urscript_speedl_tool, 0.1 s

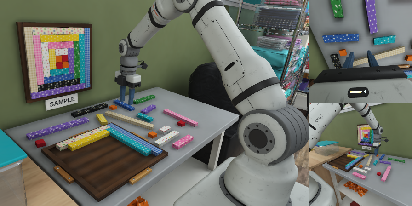R -86 371 929, 0 100 -1, 77 -1 -64, 40. Base. Camera 434, 4 37 93, 100 -9 0

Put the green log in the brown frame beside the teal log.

speedl(in_tool([0.245, -0.073, 0.005, 0.00, 0.00, 0.00]), a=5)
rq_move(163)
set_base([0.000, 0.000, 0.00])
